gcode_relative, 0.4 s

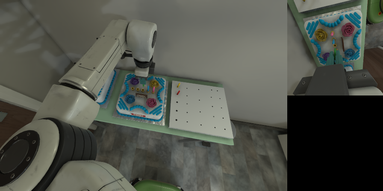R 785 256 161, -1 -1 -100, -100 1 1, 8. Base. Head 10 64. Camera 503 206 580, 43 8 -90, 17 -99 0

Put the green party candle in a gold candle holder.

G91 G1 X1.0 Y3.0 Z-19.1
